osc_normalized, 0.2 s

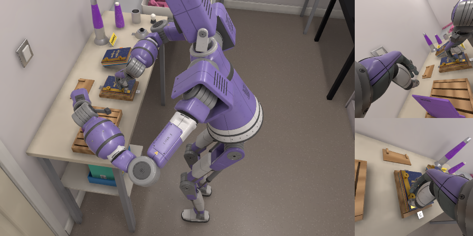R 440 -122 911, 1 0 -100, 78 -63 0, 17, tips 15 30 125, 24 62 125, 5 62 126, -10 43 56. L 519 128 1056, 24 -39 -89, -47 75 -46, 13, tips 15 -33 124, 24 -61 125, 7 -61 125, -10 -40 66. Base. Camera 27 939 2012, 8 -64 -77, -99 -15 2

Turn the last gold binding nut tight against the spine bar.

[0.001, 0.000, -0.003, 0.002, -0.002, 0.683, 0.46, -0.002, -0.017, 0.000, 0.000, 0.021, 0.000, 0.000, 0.037, 0.000, 0.000, -0.010, 0.029, 0.000, 0.000, 0.000, 0.000, 0.000, 0.000, 0.73, 0.000, 0.000, 0.000, 0.000, 0.000, 0.000, 0.000, 0.000, 0.000, 0.000, 0.000, 0.000, 0.000, 0.000, 0.000]
